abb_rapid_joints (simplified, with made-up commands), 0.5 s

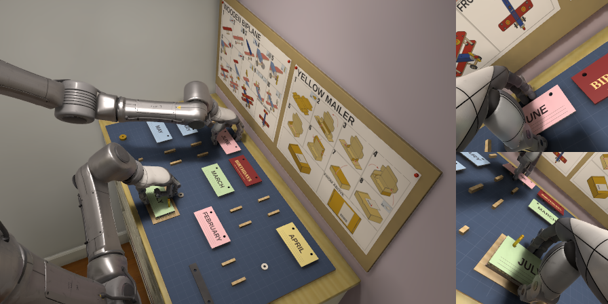R joints 21 9 -68 102 -14 -95 80, 475 37 33, -1 -1 -100, 99 -15 0, 55, tips 13 15 134, 26 86 136, 7 86 136, -11 44 69. L joints 43 12 -34 55 17 -51 28, 795 140 25, 0 -1 -100, -99 15 0, 66, tips 12 -9 134, 26 -92 135, 7 -92 135, -11 -43 72. Torso joints 898. Base. Camera 223 -576 868, 45 55 -70, 81 -58 7
T_ROB_R: MoveAbsJ [21.2,9.0,-67.5,101.9,-14.2,-95.3,80.1], v10, fine, tool0;
T_ROB_R: g_MoveTo 55.0;
T_ROB_R: Set_thumb [12.7,14.8,133.9];
T_ROB_R: Set_index [25.5,86.0,135.7];
T_ROB_R: Set_middle [6.8,86.0,135.7];
T_ROB_R: Set_ring [-10.6,43.6,69.5];
T_ROB_L: MoveAbsJ [42.7,12.3,-33.5,54.8,17.4,-50.9,27.8], v10, fine, tool0;
T_ROB_L: g_MoveTo 66.4;
T_ROB_L: Set_thumb [11.8,-9.4,134.3];
T_ROB_L: Set_index [25.8,-91.7,135.4];
T_ROB_L: Set_middle [6.7,-92.3,135.4];
T_ROB_L: Set_ring [-10.9,-43.4,71.6];
Set_torso [897.8];
Set_base [0.0,0.0,0.0];

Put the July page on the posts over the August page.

T_ROB_R: g_MoveTo 58.4;
T_ROB_R: Set_thumb [12.6,12.9,133.9];
T_ROB_R: Set_index [25.5,88.1,135.7];
T_ROB_R: Set_middle [6.8,88.0,135.8];
T_ROB_R: Set_ring [-10.6,43.6,69.6];
T_ROB_L: g_MoveTo 54.1;
T_ROB_L: Set_thumb [13.2,-15.6,134.4];
T_ROB_L: Set_index [25.8,-85.3,135.4];
T_ROB_L: Set_middle [6.7,-85.7,135.4];
T_ROB_L: Set_ring [-10.9,-43.3,70.9];
Set_base [0.1,0.1,0.0];
